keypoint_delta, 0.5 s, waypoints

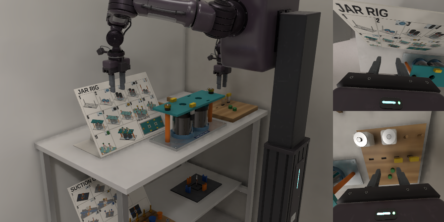R 302 530 1927, 0 100 -1, 65 0 76, 45. L -202 410 1456, 0 100 1, 65 0 76, 42. Base. Camera 653, 0 33 94, 100 0 0

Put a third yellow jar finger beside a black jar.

R517529536500500501500500501 L500500500 B500500500
